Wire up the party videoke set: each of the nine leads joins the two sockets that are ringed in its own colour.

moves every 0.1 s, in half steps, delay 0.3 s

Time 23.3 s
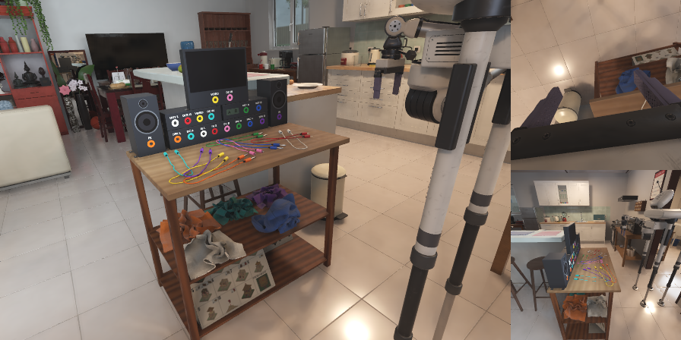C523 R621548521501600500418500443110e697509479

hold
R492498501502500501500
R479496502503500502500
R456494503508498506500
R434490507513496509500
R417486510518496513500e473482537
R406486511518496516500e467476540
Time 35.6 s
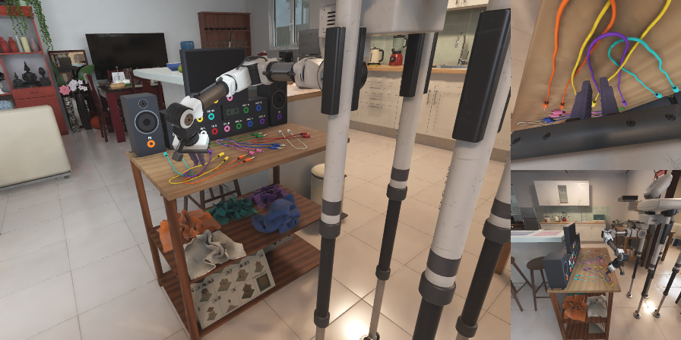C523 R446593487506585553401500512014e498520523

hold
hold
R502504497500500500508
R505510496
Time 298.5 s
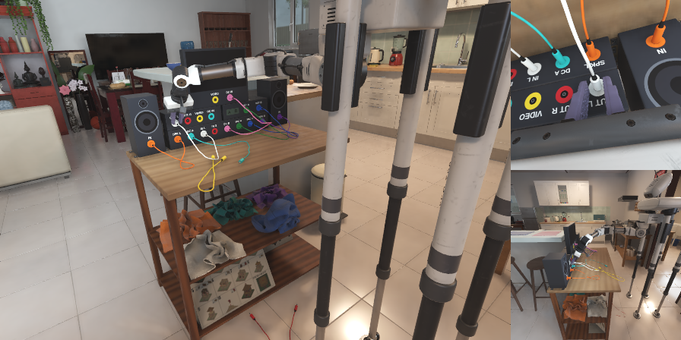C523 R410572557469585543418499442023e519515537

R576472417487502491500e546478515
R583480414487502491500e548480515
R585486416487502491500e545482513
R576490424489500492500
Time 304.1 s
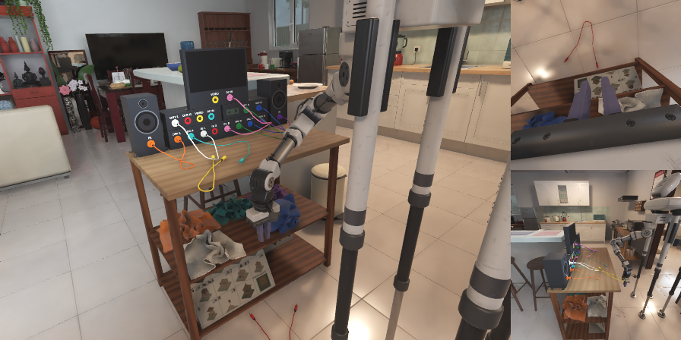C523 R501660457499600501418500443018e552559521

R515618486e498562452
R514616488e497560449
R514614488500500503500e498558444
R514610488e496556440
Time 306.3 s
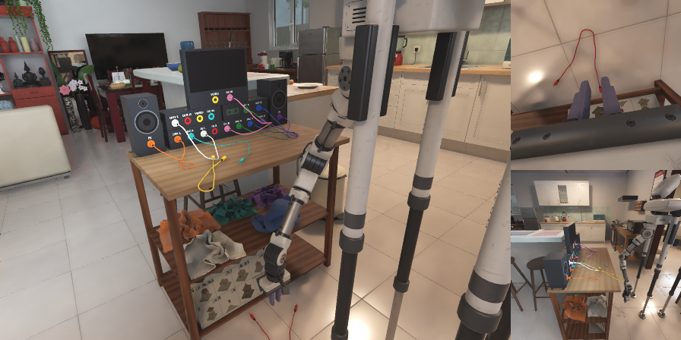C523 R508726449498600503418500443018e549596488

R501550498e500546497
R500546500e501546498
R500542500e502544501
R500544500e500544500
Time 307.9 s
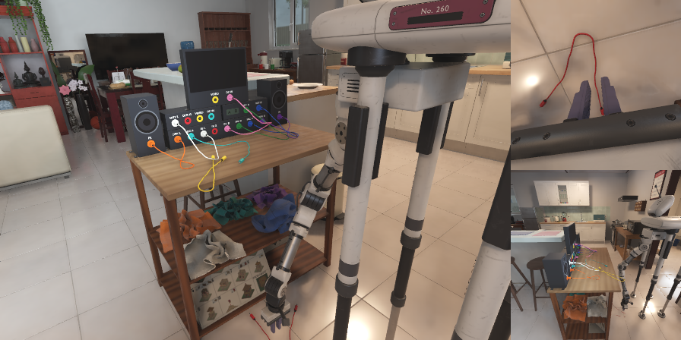C523 R508764449499600503418500443018e549633487

R500542500e500544503
R500544500e502544501
R500546500e500546500
R500546500e500546500
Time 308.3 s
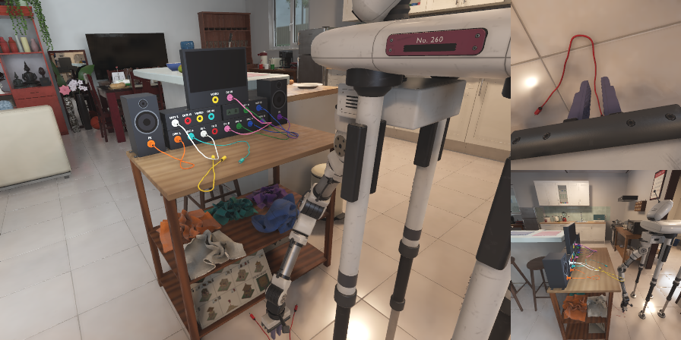C523 R508773449499600503418500443018e549642487

R500540500e499544504
R500532500e502538511
R500524500e501528508
R500514500e500516503
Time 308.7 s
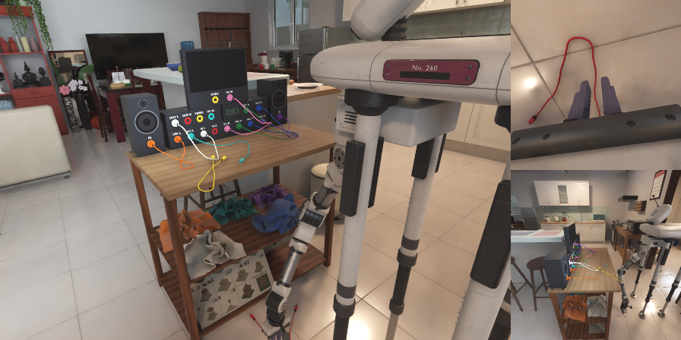C523 R508782449499600503418500443018e549652487

Re500504500
hold
hold
R500508500
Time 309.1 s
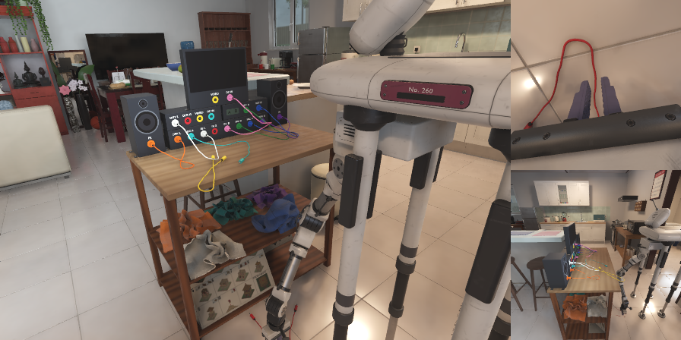C523 R508787449498600503418500443018e549658488

R500518500499502502500
R502534501
R502546501502504501500
R502550501502504501500
R502546501
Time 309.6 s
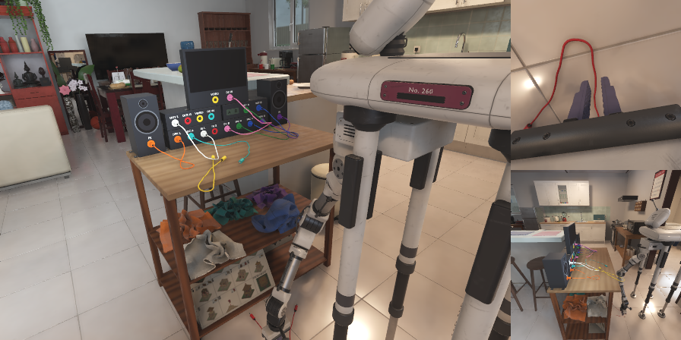C523 R508789449498600502417500444018e549658487

R500538503
R500530500500502500500
R500522500
R499514502
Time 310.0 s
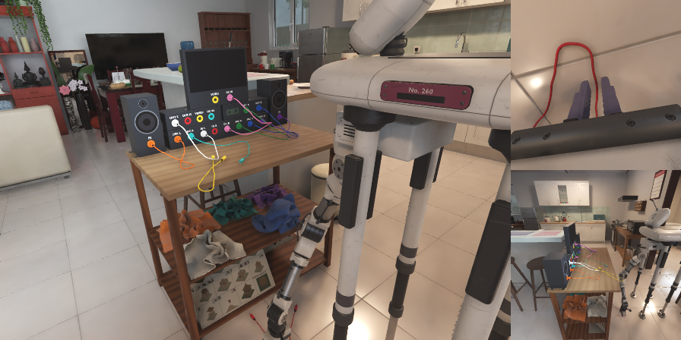C523 R509798450498600503416500446018e549663478

hold
hold
R499504502502500501496
hold
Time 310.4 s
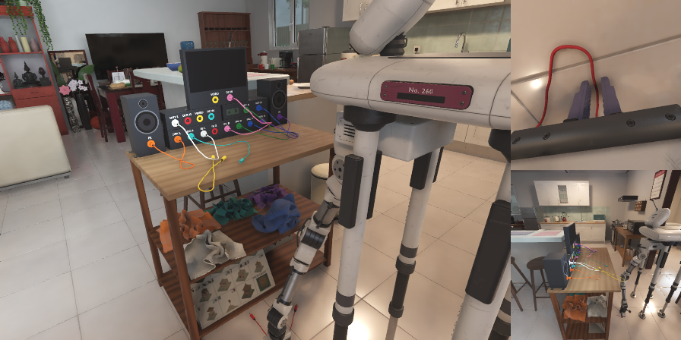C523 R509802450498600503416500446018e548665473

hold
hold
hold
R500506500500500500496
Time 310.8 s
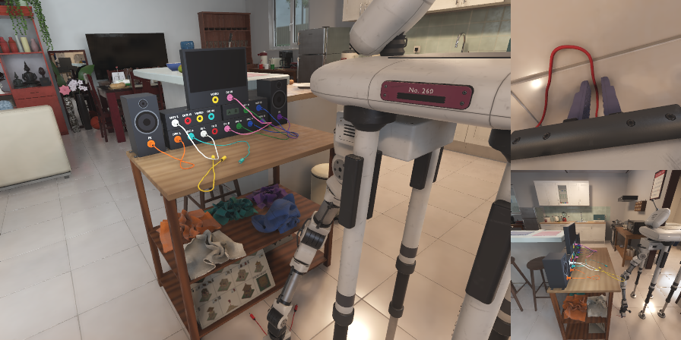C523 R509802450498600503416500446018e548665473

hold
R500506500500500500497
hold
R502504501502500501497
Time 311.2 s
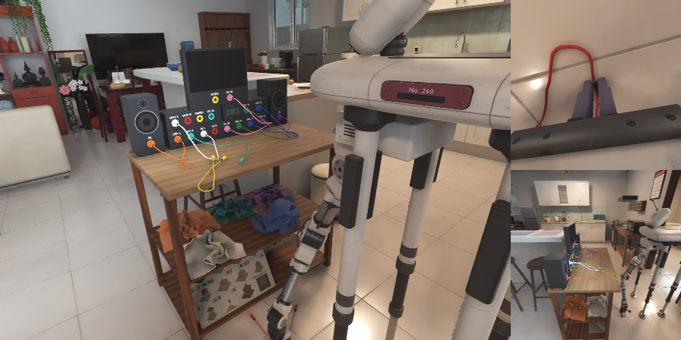C523 R509802450498600503416500446010e547665473

hold
hold
R502506501500500500500
hold
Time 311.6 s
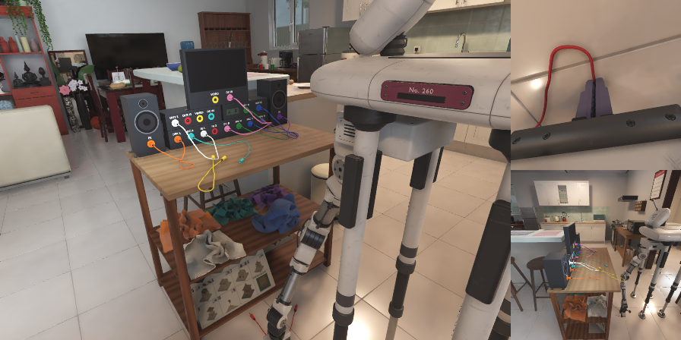C523 R509802450498600503416500446003e547665473

R502506501500500500505
hold
hold
hold
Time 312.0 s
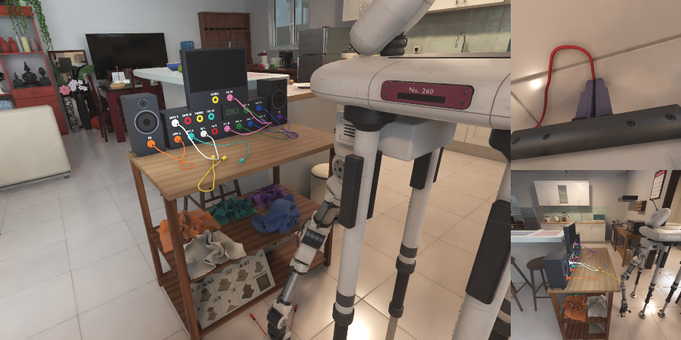C523 R509802450498600503416500446003e548665473

R502506501500500500505
hold
hold
R502504501
R502500501e493494495
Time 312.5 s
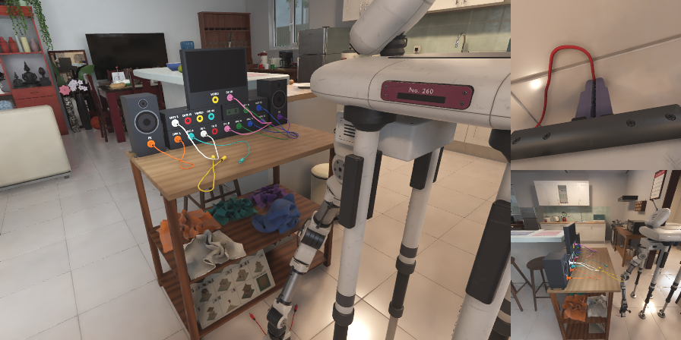C523 R509802450498600502416499446003e548665473

R502492501e493486495
R502480501e495476497
R500468500e500466497
R500458500e500458500
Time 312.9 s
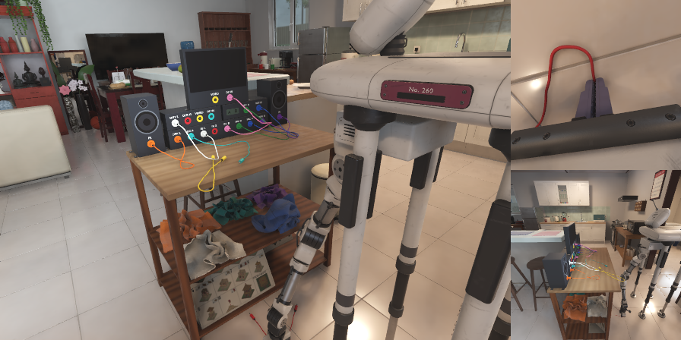C523 R509802450498600503416500446003e547665473

R500448500e503452507
R500442500e504448515
R500444500e503450512
R500452500e500454503
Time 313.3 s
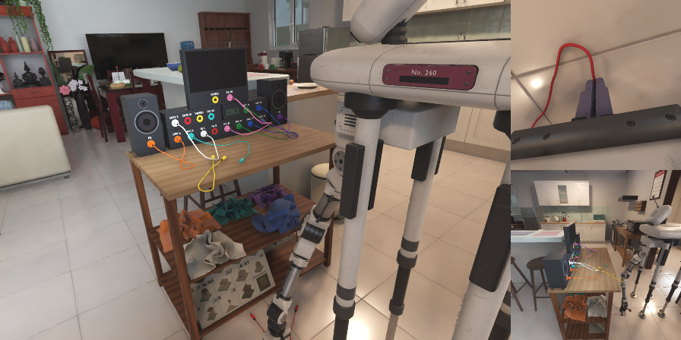C523 R509795450498600503416500446003e547658472

R500456500e500456497
R500456500e500456497
R500454500e500454500
R500456500e500456497
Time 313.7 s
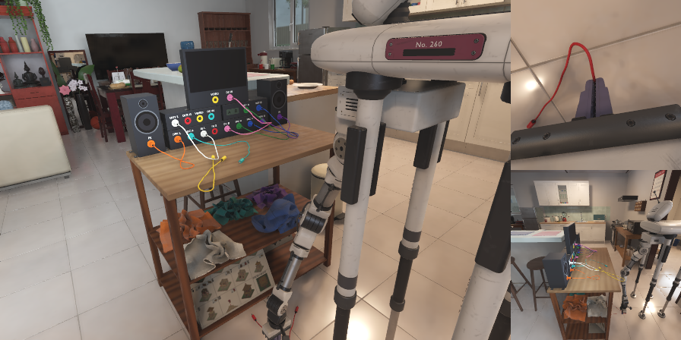C523 R509784450498600503416500446003e547648475

R500456500e498456499
R500458500e500456497
R500454500e499456502
R500456500e500456500
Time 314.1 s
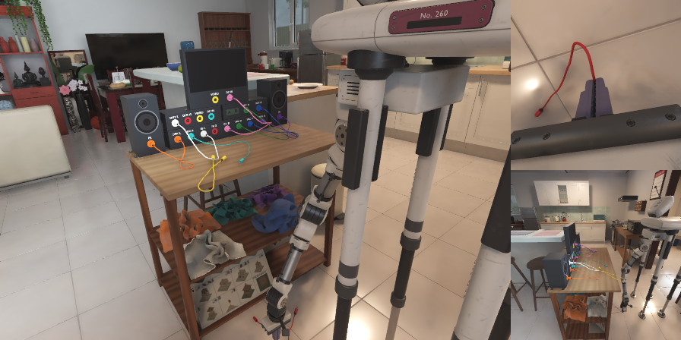C523 R509775450498600503416500446003e547639474

R500454500e502456501
R500458500e500456497
R500456500e498456499
R500456500e498456499
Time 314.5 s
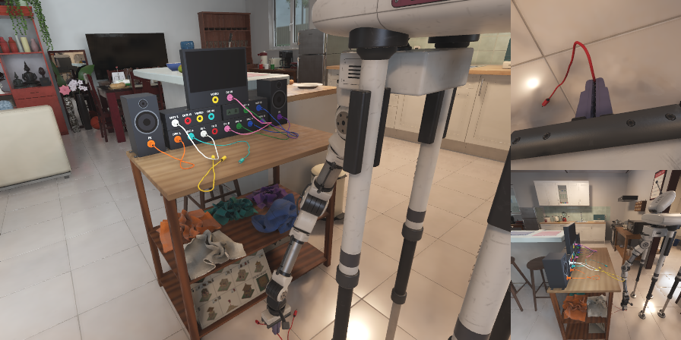C523 R509766450498600503416500446003e547630475

R500456500e500456500
R500458500e501456498
R500456500e500456500
R500456500e500456500
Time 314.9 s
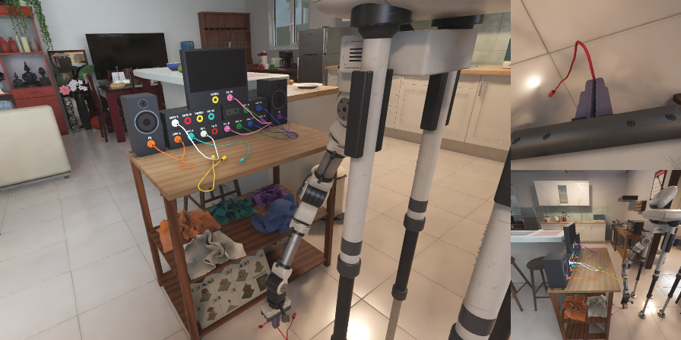C523 R509757450498600503416500446003e547621474

R502458501e500456497
R500456500e500456500
R500456500e500456500
R500460500e497458493
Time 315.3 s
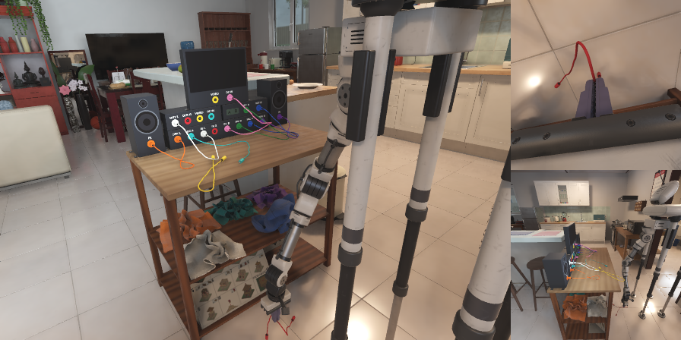C523 R509748450498600503416500446003e547612474

R500470500e496462482
R500480500e496474485
hold
hold
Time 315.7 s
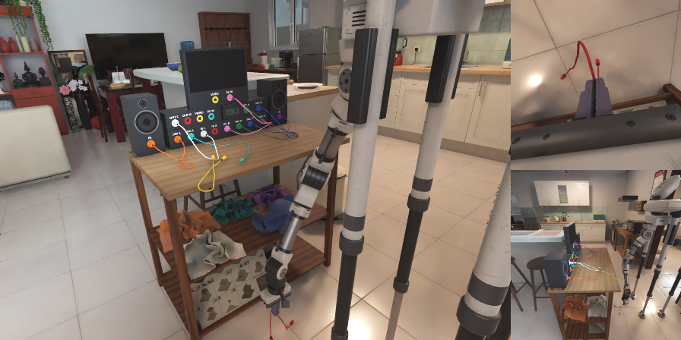C523 R509740450498600503416500446003e547604474

hold
hold
hold
hold
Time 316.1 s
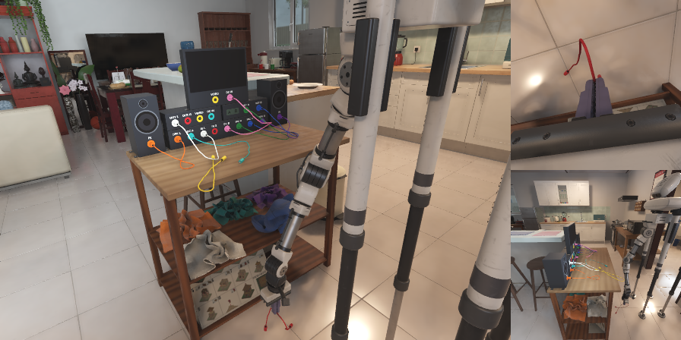C523 R509739450498600503416500446003e547600472

R500492500
R499482502
R496466502
R496454502
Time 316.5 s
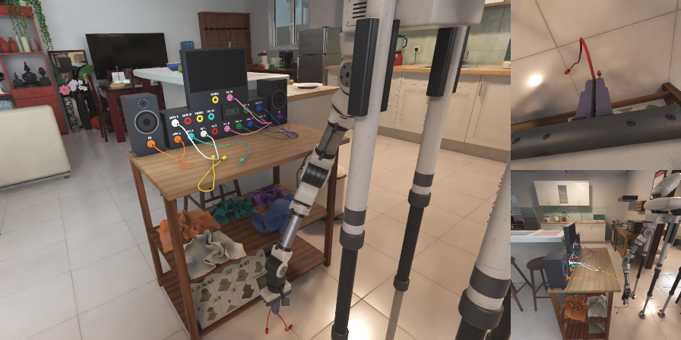C523 R509739450498600503416500446003e547600472

R495436504e507470566
R497422505500498497500e505460575
R495404507e506452581
R494392505e509448580
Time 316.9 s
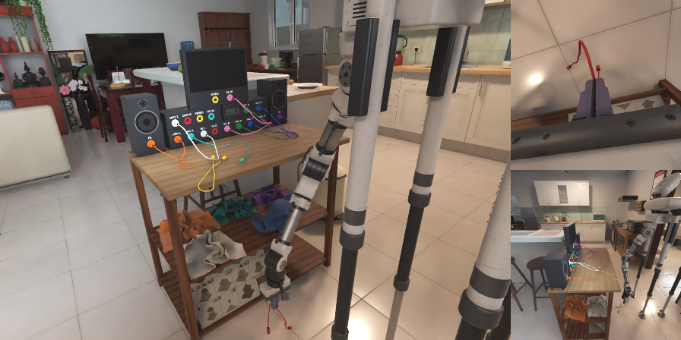C523 R508731450497600503416499446003e549598479

R491384506e509442577
R491382506498500499500e506442571
R490380507e505440565
R488380506498498499500e505440558
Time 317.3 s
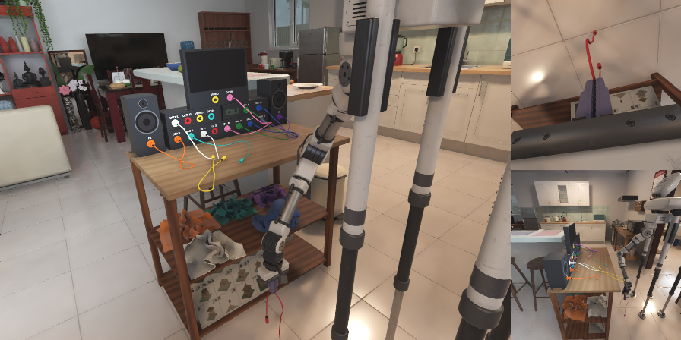C523 R507714451498600503416500445003e550589495

R488380506e503440551
R488380506498498499500e502440548
R488380506e500440544
R487378505e501440540
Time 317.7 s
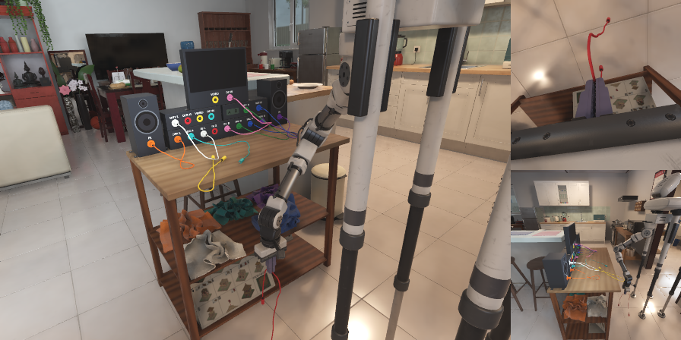C523 R505690453498600502417500445003e552577508

R487378505500500497500e502440536
R488380506e501440533
R488380506498498499500e501440530
R488380506e502438528
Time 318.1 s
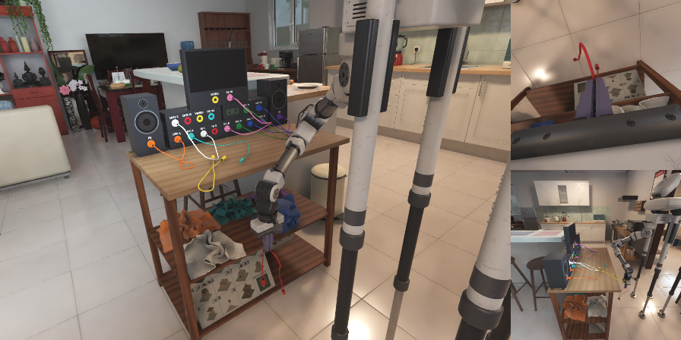C523 R503663455499600501417500444003e553565518

R485378507498500499500e500438524
R485378507e499440522
R487378508e499440519
R487380508e500442517
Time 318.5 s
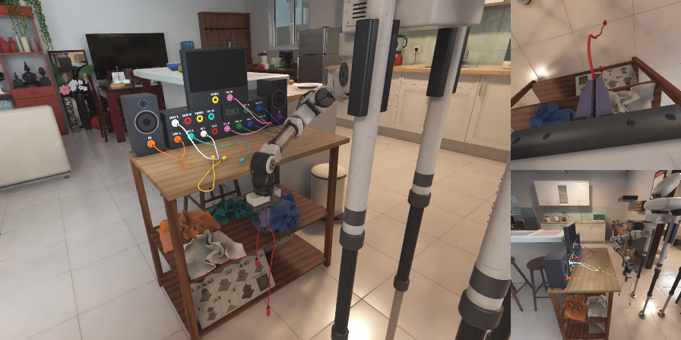C523 R502638457499600501418500443003e554552524

R487378508e500440514
R487378508e497442510
R487378508e497438510
R488378506e497440508
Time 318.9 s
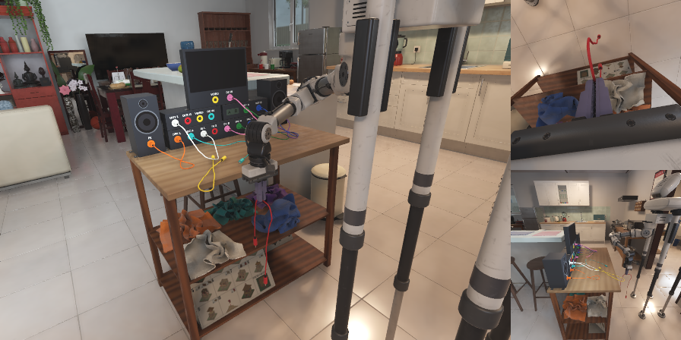C523 R500614458500600501418500443003e554540528

R489376505499498502500e499440504
R489376505500496503500e498438503
R492378504503496502500
R492378504503496502500
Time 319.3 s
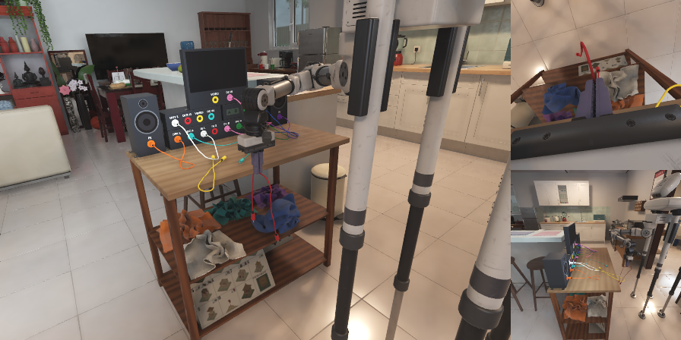C523 R498590460500600501418500443003e554528530

R495376504503496502500e497434498
R495376504504494505500e499432494
R497376505504492505500e504426491
R495378507504492505500e518406486
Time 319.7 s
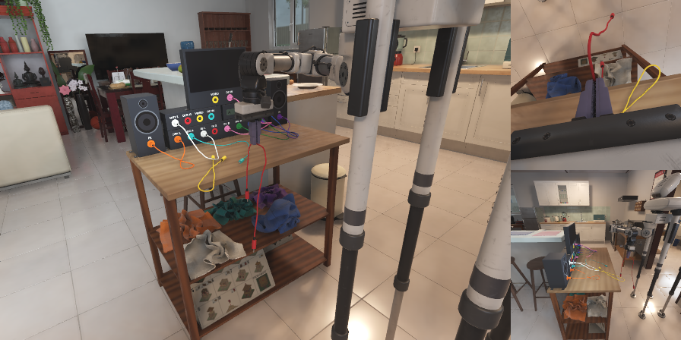C523 R497566462498600504420500441003e554516531

R495382511504494505500e523408482
R493384513505494506500e519428484
R493390520505494506500e512452487
R491394523505492503500e508460489
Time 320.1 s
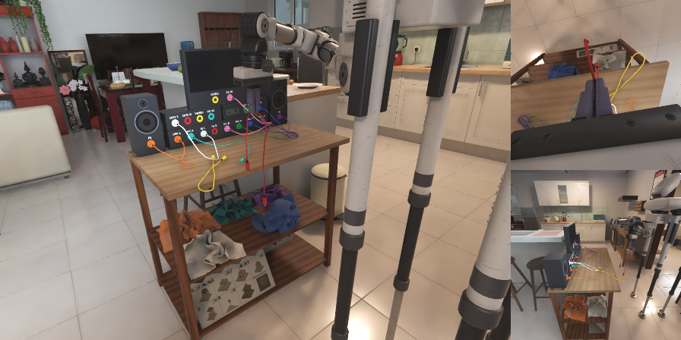C523 R497542464494600508422500437003e556500529

R490398527505492503500
R489404529507494505500
R489414529505496506500e526450481
R491426526504496505500e532448479
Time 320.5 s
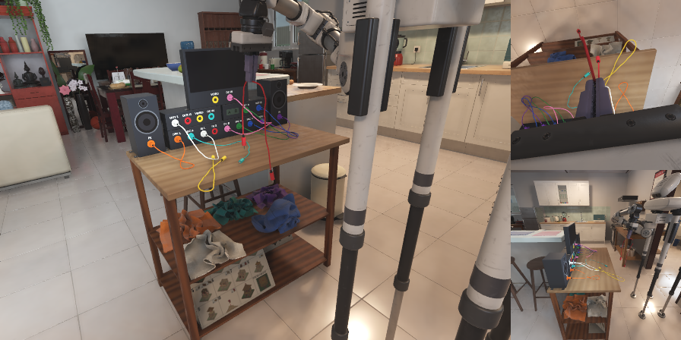C523 R496520468491599511425500433003e559488526

R494440523505496503500e523462485
R494454518503496502500e506482492
R495470514
R497480508502498501500
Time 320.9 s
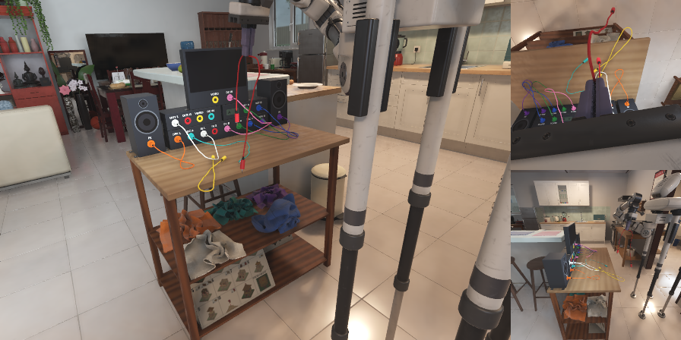C523 R494504473487598514428500431003e563479523

hold
hold
hold
hold
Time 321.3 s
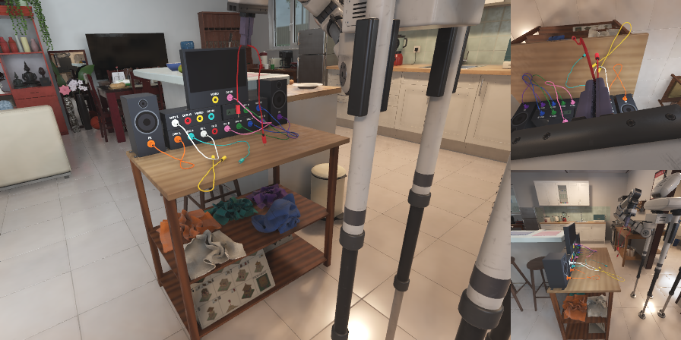C523 R493498476486598515429500430003e564476522

hold
hold
hold
hold
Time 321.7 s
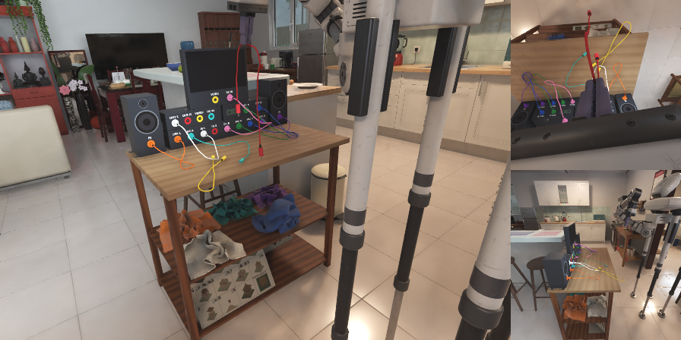C523 R493498476485598515429501430003e564476521

hold
hold
hold
hold
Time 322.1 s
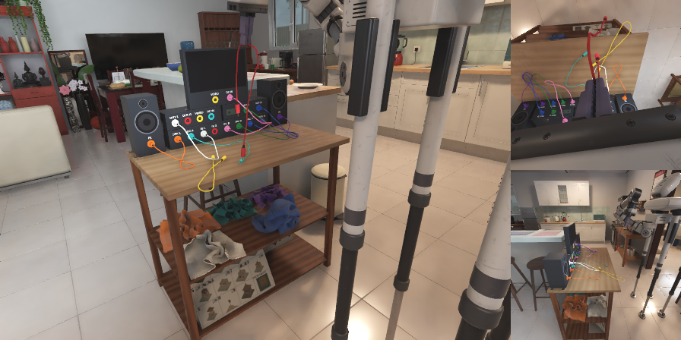C523 R493498476485598515429500430003e564476521

hold
hold
hold
hold
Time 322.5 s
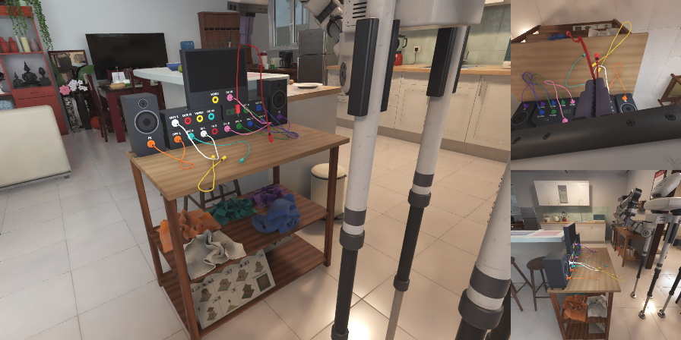C523 R493498476485598515429500430003e564476521

hold
hold
hold
hold
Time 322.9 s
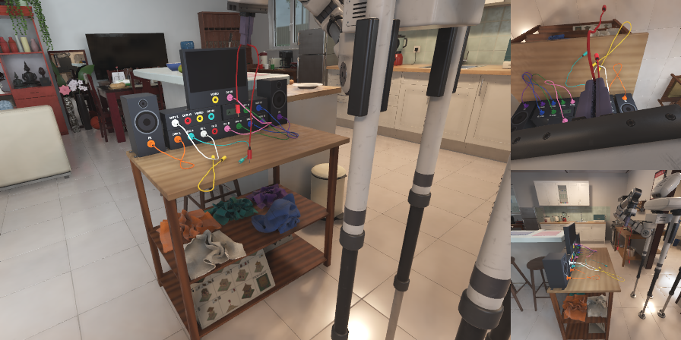C523 R493498476485598515429500430003e564476521

hold
hold
hold
hold
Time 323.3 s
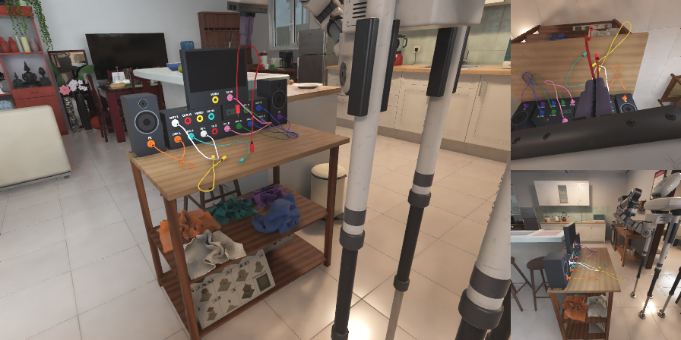C523 R493498476485598515429500430003e564476521

hold
hold
hold
hold
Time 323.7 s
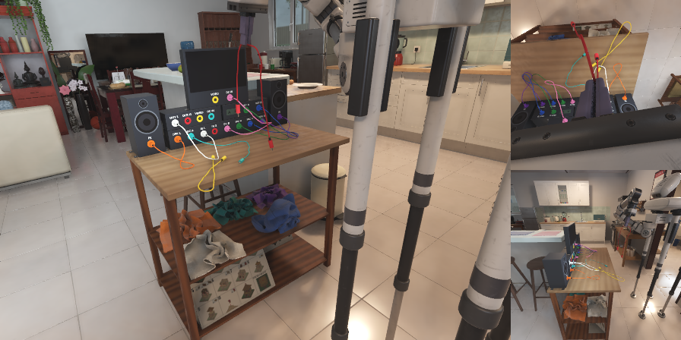C523 R493498476485598515429501430003e564476521

hold
hold
hold
hold
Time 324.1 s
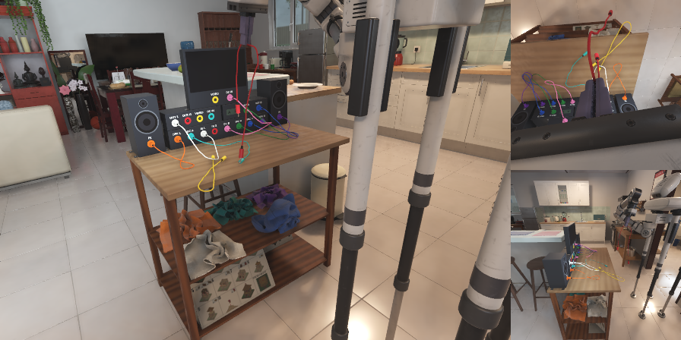C523 R493498476485598515429500430003e564476521

hold
hold
hold
hold
